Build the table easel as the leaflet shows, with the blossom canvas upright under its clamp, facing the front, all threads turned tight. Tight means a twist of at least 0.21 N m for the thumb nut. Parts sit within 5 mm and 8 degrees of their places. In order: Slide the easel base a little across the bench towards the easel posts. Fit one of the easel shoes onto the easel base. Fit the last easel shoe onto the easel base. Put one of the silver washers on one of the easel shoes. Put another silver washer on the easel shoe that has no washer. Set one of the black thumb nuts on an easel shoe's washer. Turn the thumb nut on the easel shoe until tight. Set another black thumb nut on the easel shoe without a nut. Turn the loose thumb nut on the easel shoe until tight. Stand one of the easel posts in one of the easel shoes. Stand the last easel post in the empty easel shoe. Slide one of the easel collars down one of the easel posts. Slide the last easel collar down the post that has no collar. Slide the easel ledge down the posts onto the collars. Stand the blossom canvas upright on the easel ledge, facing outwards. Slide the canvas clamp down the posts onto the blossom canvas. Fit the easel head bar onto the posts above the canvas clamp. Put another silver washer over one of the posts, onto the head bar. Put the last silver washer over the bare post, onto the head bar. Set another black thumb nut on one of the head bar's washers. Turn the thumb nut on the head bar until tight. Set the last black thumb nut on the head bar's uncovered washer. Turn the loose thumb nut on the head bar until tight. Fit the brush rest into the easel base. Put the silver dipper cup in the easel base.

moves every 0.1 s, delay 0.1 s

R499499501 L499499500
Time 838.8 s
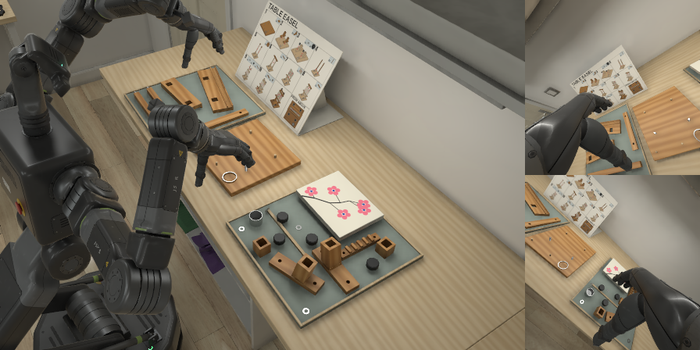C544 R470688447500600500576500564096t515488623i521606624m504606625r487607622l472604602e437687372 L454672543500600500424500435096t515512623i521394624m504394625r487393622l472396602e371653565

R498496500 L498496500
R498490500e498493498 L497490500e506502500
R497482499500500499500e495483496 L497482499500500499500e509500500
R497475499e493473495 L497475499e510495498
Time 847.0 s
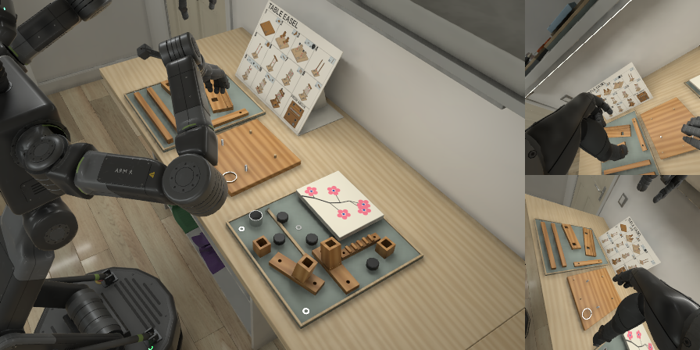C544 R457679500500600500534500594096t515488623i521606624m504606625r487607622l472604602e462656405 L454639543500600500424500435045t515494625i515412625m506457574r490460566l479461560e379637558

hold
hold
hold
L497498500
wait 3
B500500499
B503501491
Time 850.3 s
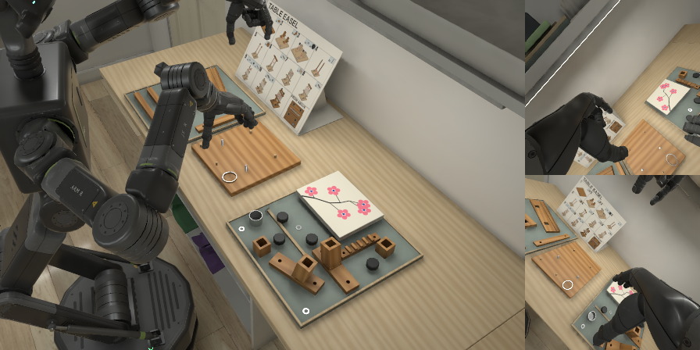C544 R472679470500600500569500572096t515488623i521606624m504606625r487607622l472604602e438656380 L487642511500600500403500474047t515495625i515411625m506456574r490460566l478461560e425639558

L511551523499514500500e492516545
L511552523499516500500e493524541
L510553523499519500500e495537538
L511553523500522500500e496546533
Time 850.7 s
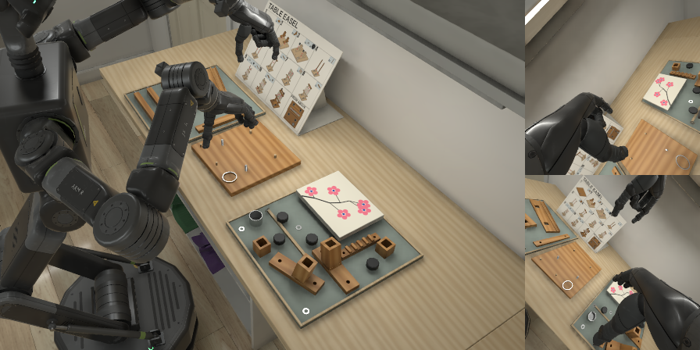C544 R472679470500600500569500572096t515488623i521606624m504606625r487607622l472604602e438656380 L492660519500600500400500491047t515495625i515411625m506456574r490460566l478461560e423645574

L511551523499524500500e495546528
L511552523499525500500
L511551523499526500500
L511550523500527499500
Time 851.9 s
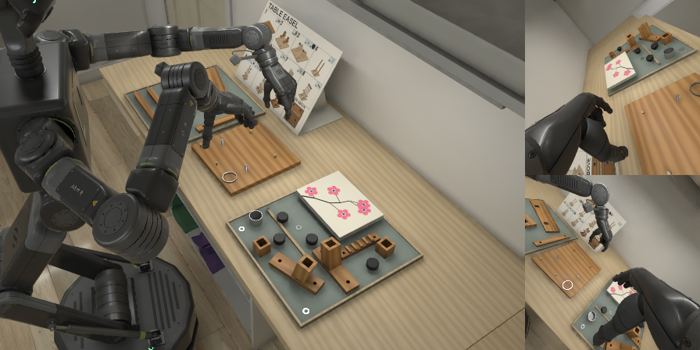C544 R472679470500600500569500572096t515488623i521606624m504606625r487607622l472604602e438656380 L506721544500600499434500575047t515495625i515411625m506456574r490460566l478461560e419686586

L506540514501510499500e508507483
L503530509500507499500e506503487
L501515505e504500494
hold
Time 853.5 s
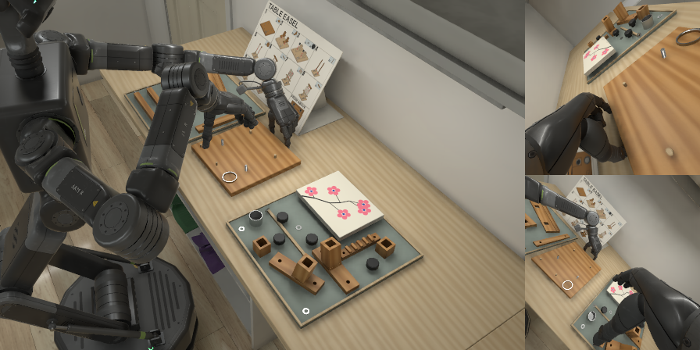C544 R472679470500600500569500572096t515488623i521606624m504606625r487607622l472604602e438656380 L507750549500600500445500584047t513495624i514411625m506456574r490460566l478461560e421696578

L478500486500500501500
L477499486t503501500
L479499487
L486499491t504501500i502500500
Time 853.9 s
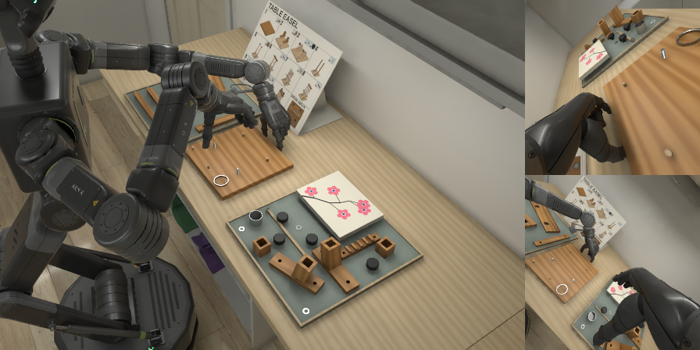C544 R472679470500600500569500572096t515488623i521606624m504606625r487607622l472604602e438656380 L501750545500600500445500583047t513495624i514411625m506456574r490460566l478461560e416699585

Lt504501500
Lt504501500
hold
hold
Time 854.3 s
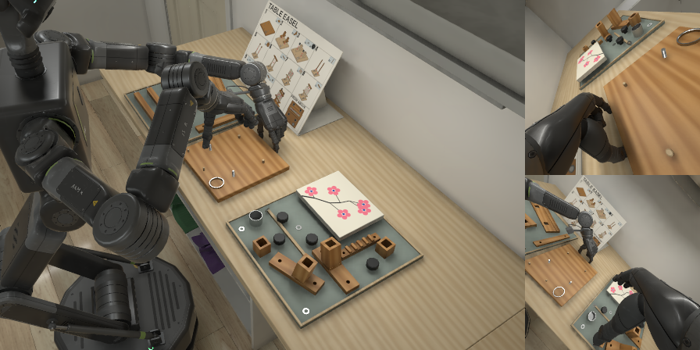C544 R472679470500600500569500572096t515488623i521606624m504606625r487607622l472604602e438656380 L499750543500600500445500583047t514496624i515411625m506456574r490460566l478461560e414700587

L501494501t504506500i501494500
L504488504t504508500i501492500
L504483503t504508500i501492500
L502482503i500498500e504488502
L500487501t498499500i499501500
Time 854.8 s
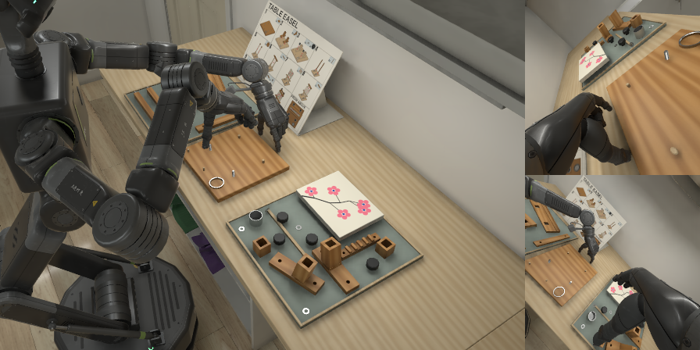C544 R472679470500600500569500572096t515488623i521606624m504606625r487607622l472604602e438656380 L500747544500600500445500584058t518503624i516403625m506456574r490460566l478461560e415698586

Lt497497500i499502500
hold
hold
Lt499500500
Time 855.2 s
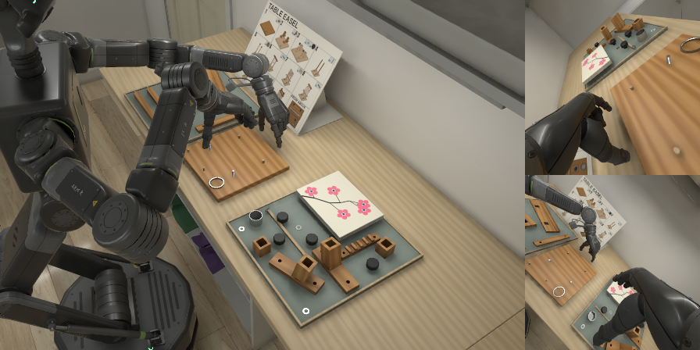C544 R472679470500600500569500572096t515488623i521606624m504606625r487607622l472604602e438656380 L500744544500600500445500584056t515502624i515405625m506456574r490460566l478461560e415696587

hold
Ri501500500r500492501l500499501
Ri502500500m501500500r500462496l502480507
Rm502500500r502438471l505448498
Ri502500500m502500500r502448450l507438471
Rr503476452l505460452
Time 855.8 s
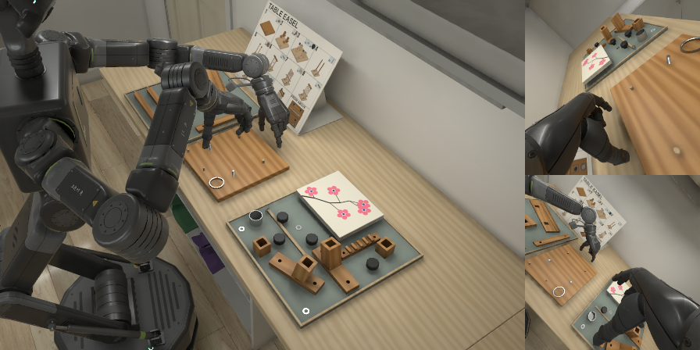C544 R472679470500600500569500572096t515488623i523605624m505606625r488552605l475564606e438656380 L500744544500600500445500584056t515502624i515405625m506456574r490460566l478461560e415696587

Rr501496474
hold
Rr500500498l501500498
R503502497500502500500t500505501i500491501m500494500r500500499l500501498 L498496502
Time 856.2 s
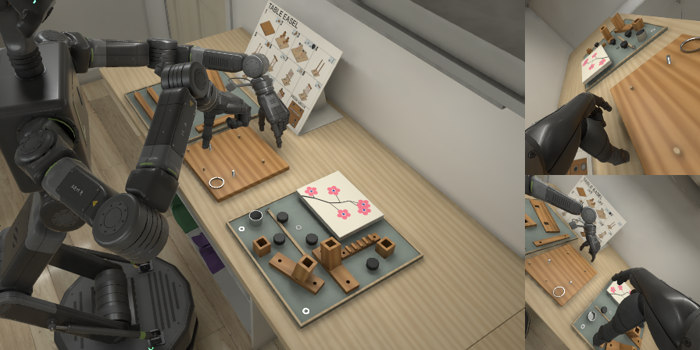C544 R472679470500600500569500572096t515488623i524605624m506606625r490540567l478538562e438656380 L500744544500600500445500584056t515502624i515405625m506456574r490460566l478461560e415696587

R509509489500505501500t500511501i500486501m500489500l500501498 L497490506
R519517479500511502500t500511501i500487500m500488500 L494485513500499500500
R527524470500516502500t500513500i500489500m500488500 L489482519500498500500
R531527465499521503500t500512500i500488500m500488500 L482481528500498500500
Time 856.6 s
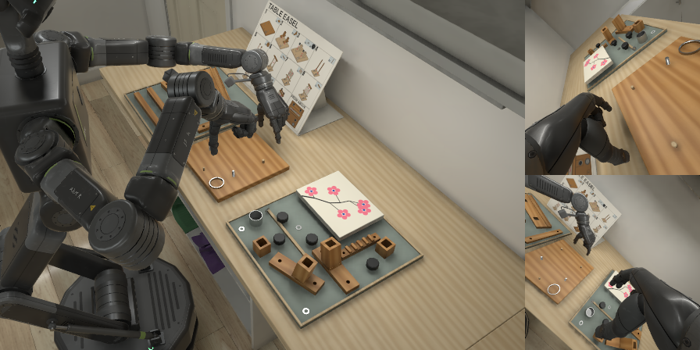C544 R477683465498600500576501565079t515499624i524590625m506594625r490540566l478539560e437658378 L499741547500600500445500583056t515502624i515405625m506456574r490460566l478461560e415695589

R532528464499525504500t500513500i500489500m500488500 L476480537500497500500
R530524467499528504500t500505500i500495500m500490500 L471481544500496500500
R527522470499529504500t500504500i500498500m500495500 L468482547500495500500
R524520473499528503500t500503500i500499500m500497500 L467483548500495500500e463492534
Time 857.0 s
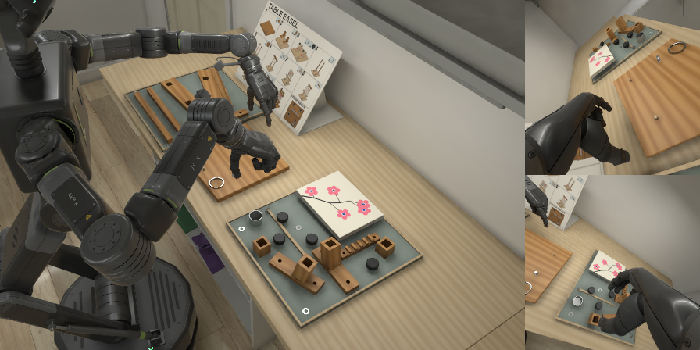C544 R489693451493600501593506537054t515511624i524579625m506580625r490540566l478539560e433663374 L490734561500600500441500581056t515502624i515405625m506456574r490460566l478461560e406693600

R523519474499528503500t500504500e502501502 L467484547500494500500e462491531
R523519475499528504500t500506500i500496500m500496500r500500499l501500499 L467484547500494500500e461490528
R523518475499528504500t500501500i500499500m500499500r500500499 L467485547499493500500e461491525
R523519474499528504500i500501500m500501500r499500500 L467485547499494500500
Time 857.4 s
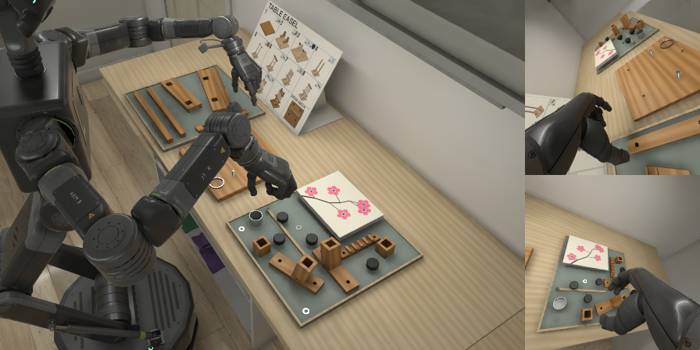C544 R498701441488599504599512501046t515516624i524577625m506577625r490540566l479539559e433663374 L478728579501600501435500576056t515502624i515405625m506456574r490460566l478461560e392690612

R524521472499528504500t500499500r500500501 L466486547500495501500
R526523470500528504500i500501500l500500501 L467484546500496501500
R529527467499528503500 L468484545500496501500
R530529466499526503500 L473486538500497500500
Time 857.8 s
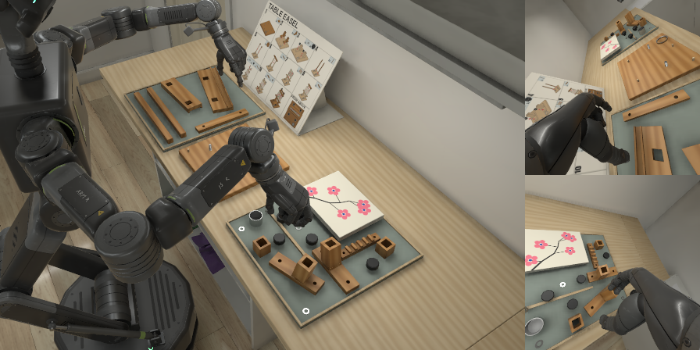C544 R507710431484598509592518465048t515515624i524578625m506579625r490540566l479539560e437665377 L466722597500600500430500571056t515502624i515405625m506456574r490460566l478461560e377687620

R529531467499522503500 L479489530500498500500
R524529472500517502500 L486492518
R516525480500511501500e507504507 L493496509
R508516490500506500500
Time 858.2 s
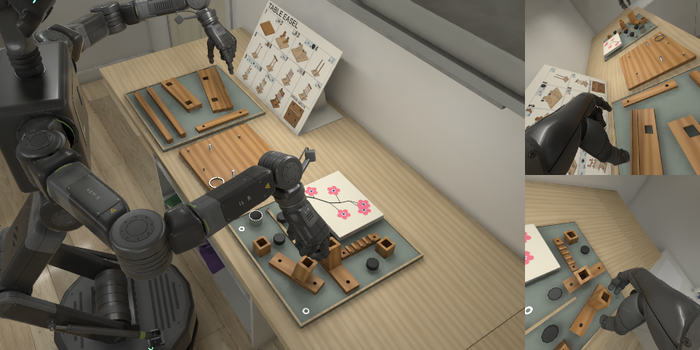C544 R518721419483598513578521442048t515515624i524578625m506579625r490540567l479539560e441668381 L459719607500600500428500569056t515502624i515405625m506456574r490460566l478461560e369684623

R502506496
hold
hold
hold
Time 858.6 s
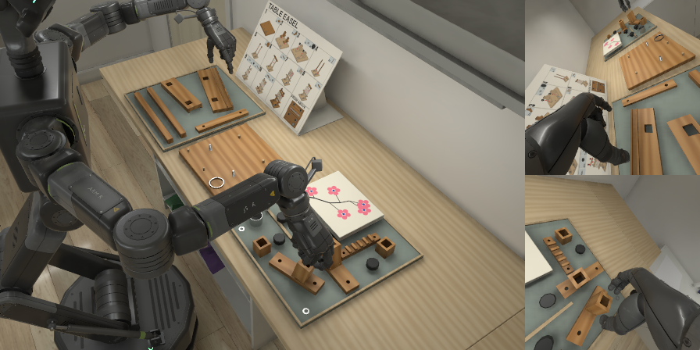C544 R519724417484598513576521439048t515515624i524578625m506579625r490540567l479539560e441669382 L459719607500600500428500569056t515502624i515405625m506456574r490460566l478461560e368684623

hold
hold
R500499500
R500499499 L500498499
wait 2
R499499500500501500500
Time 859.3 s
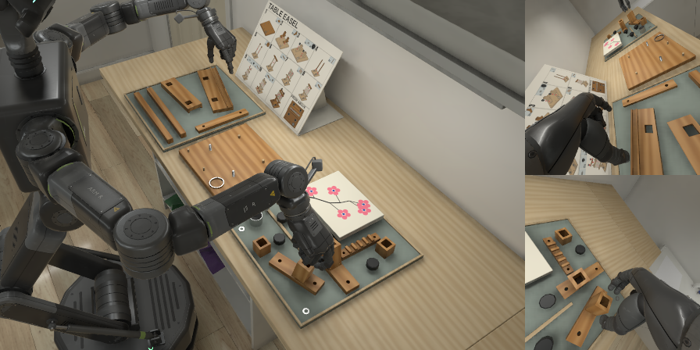C544 R519724417484598513577521439048t515515624i524578625m506579625r490540567l479539560e442669382 L459719607500600500428500569056t515502624i515405625m506456574r490460566l478461560e369684623

hold
R499500500
R498506499
R497513499
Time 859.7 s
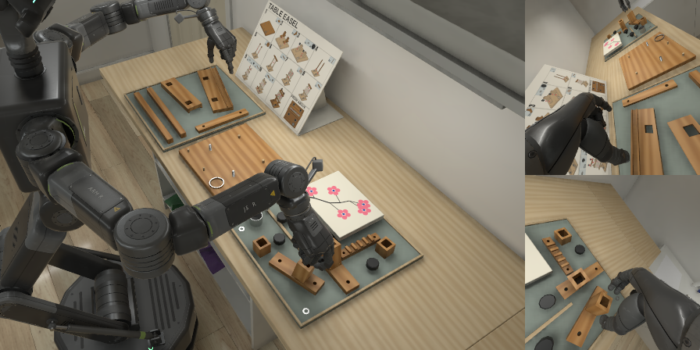C544 R519724417484598513576521439048t515515624i524578625m506579625r490540567l479539560e442669382 L460719607500600500428500569056t515502624i515405625m506456574r490460566l478461560e369684623

R497519499
R498521499
R499520500
R499516500
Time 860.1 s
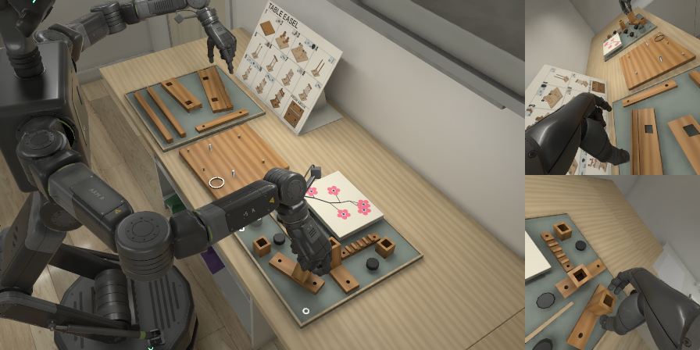C544 R519731417484598513576521438048t515515624i524578625m506579625r490540567l479539560e441671382 L460719607500600500428500569056t515502624i515405625m506456574r490460566l478461560e369684623

R499509500
hold
hold
hold
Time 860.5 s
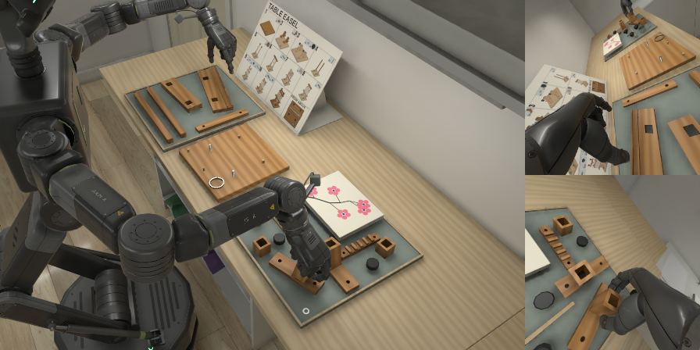C544 R519736417484598513576521438048t515515624i524578625m506579625r490540567l479539560e442673382 L460719607500600500428500569056t515502624i515405625m506456574r490460566l478461560e369684623

Rt500506500i500494500m500494500
Rt500511500i500489500m500489500
Rt500512500i500488500m500488500
Rt500508498i499496499m500496498r500500499l500500499
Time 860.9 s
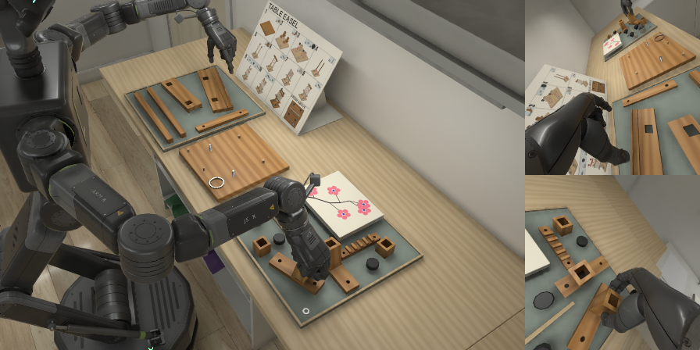C544 R519736417484598513576521438034t515522625i524571626m506571626r490540567l479539560e442673382 L460719607500600500428500569056t515502624i515405625m506456574r490460566l478461560e369684623

Rt502520494i498492497m500493496r500500497l500500497
Rt503533487i498486495m500487493
Rt504534487i498483495m499485494r500500497l501500497
Rt503534487i498481495m499482494r500500497l501501497
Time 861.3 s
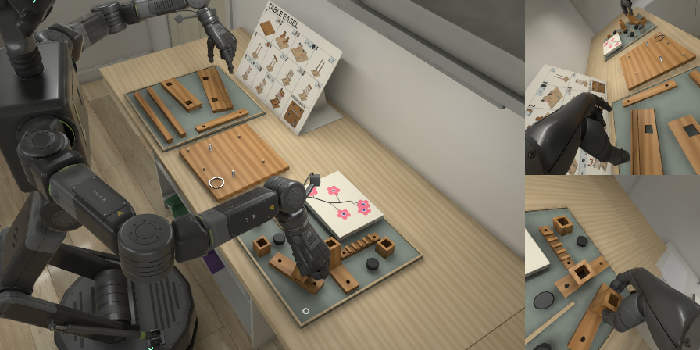C544 R519736417484598513576521439030t515526624i523571625m506571624r490540564l479539557e442673382 L460719607500600500428500569056t515502624i515405625m506456574r490460566l478461560e369684623

Rr500500497
Rr500500497l500500498
Rr500500497l500500498
R499497500
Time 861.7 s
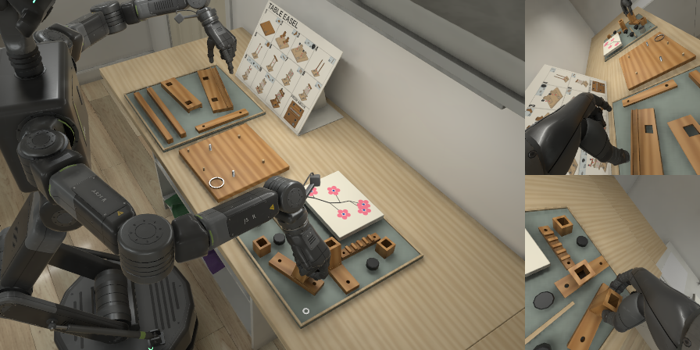C544 R519736417484598513576521438030t515525624i523570625m506570625r490540560l479540554e442673382 L460719607500600500428500569056t515502624i515405625m506456574r490460566l478461560e369684623

R499489500r500501497l500501498
R499479501
R498471504500499500500
R495469509500497500500m500484494r499501499l500501499
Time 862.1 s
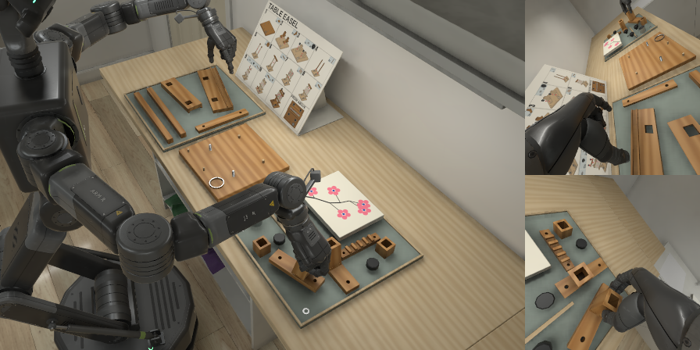C544 R519731417484598513576521438030t515525624i523570625m506570625r490541557l478541552e441672382 L460719607500600500428500569056t515502624i515405625m506456574r490460566l478461560e369684623

R492471517500495500500
R489474525500494500500e504489504
R486478536500493500500t503533487r500502499
R481481546500491500500
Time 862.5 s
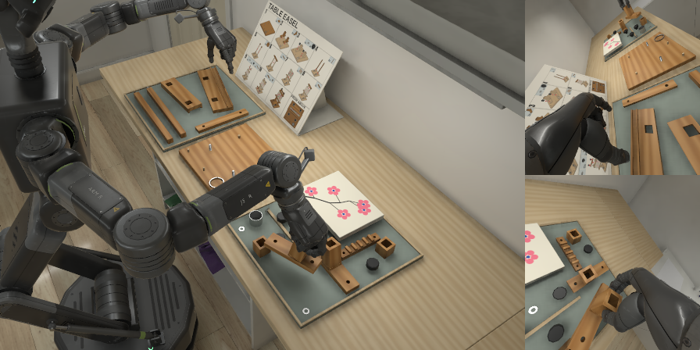C544 R516721424484598512580521443030t515525624i523570625m506570625r490542556l478542551e442669382 L460719607500600500428500569056t515502624i515405625m506456574r490460566l478461560e369684623

R478484554500488500500
R476487558500486500500
R476491558500485501500e514494519
R476494559501483501500e516494523
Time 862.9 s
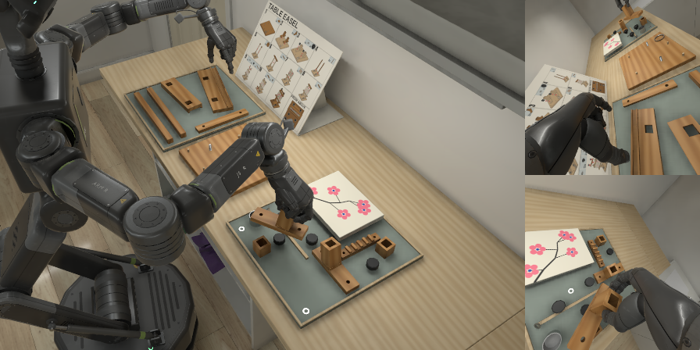C544 R508716444482598509588520456030t515525624i523570625m506570625r490543556l478542551e446666387 L460719607500600500428500569056t515502624i515405625m506456574r490460566l478461560e369684623

R476496559501481501500e515495523
R476498559501480500500e516500526
R476497559501479500500e516497529 L499498499
R476500559501478500500
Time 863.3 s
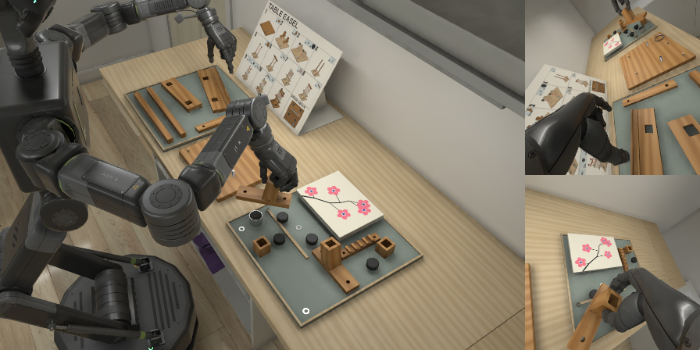C544 R500715467480598505596521479030t515525624i523570625m506570625r490543556l478542551e452665396 L460719607500600500428500569056t515502624i515405625m506456574r490460566l478461560e369684623

R476500558501477500500
R476502558501477500500
R476502558501478500500
R476503558501479500500e512499540
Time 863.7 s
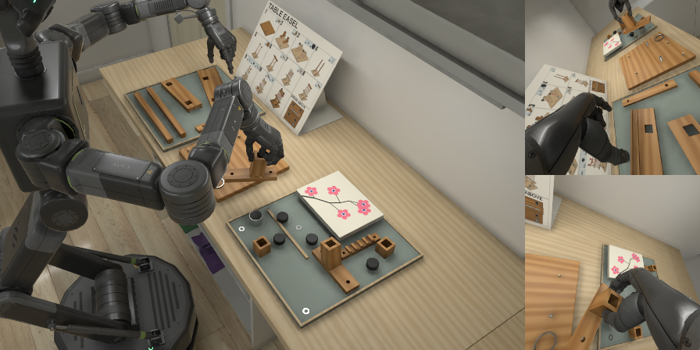C544 R491716490479598499597521509030t515525624i523570625m506570625r490543556l478542551e458665408 L459719607500600500428500569056t515502624i515405625m506456574r490460566l478461560e369684623

R476503558501480500500
R476503558501481500500
R476505557501484500500
R476506557501486500500
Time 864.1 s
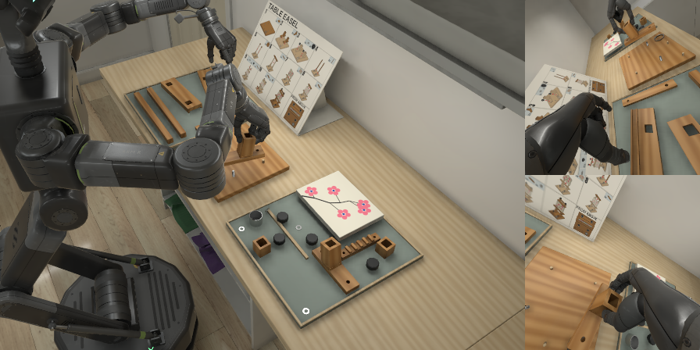C544 R482717512480598494592521534030t515525624i523570625m506570625r490543556l478542551e462665424 L459719607500600500428500569056t515502624i515405625m506456574r490460566l478461560e369684623

R475507558501487500500e501503553
R476508556501489500500
R479508550501491499500
R482509541500493500500
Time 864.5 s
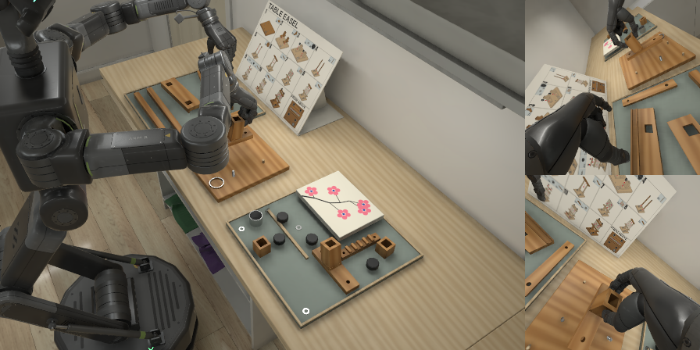C544 R474720534481598491585521548030t515525624i523570625m506570625r490543556l478542551e463667444 L459719608500600500428500569056t515502624i515405625m506456574r490460566l478461560e369684623

R488509529500495500500
R491509518501496500500
R496506508
hold
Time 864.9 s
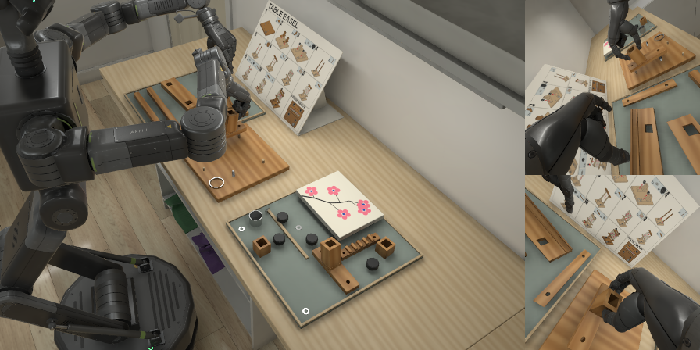C544 R469724545481598490581521554030t515525624i523570625m506570625r490543556l478542551e461670456 L459719608500600500428500569056t515502624i515405625m506456574r490460566l478461560e369684623

hold
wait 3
Ri499483495
R499498497
hold
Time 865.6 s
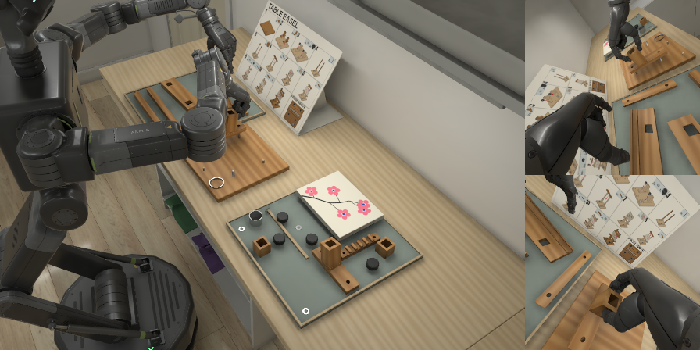C544 R469725546482598490581521554030t515525624i524570625m506570625r490543556l478542551e461670456 L459719607500600500428500569056t515502624i515405625m506456574r490460566l478461560e369684623

hold
hold
R500499499
R500501499500501500500t503532488
R500504498499501500500
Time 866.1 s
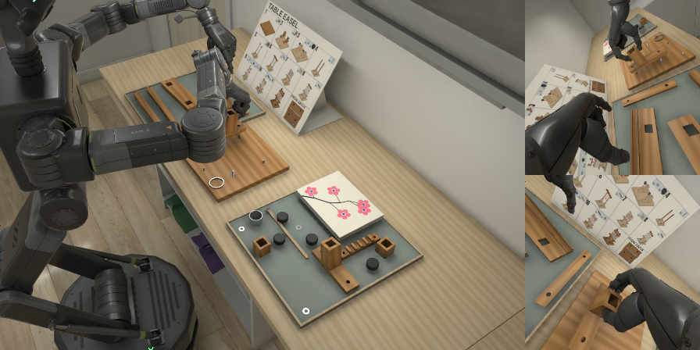C544 R470725545482598490581521554030t515525624i525570625m507570625r490543556l478542551e461670456 L459719607500600500428500569056t515502624i515405625m506456574r490460566l478461560e369684623

R499505498499502500500
R499506498
R499505498i498484495m499485494
R500505498
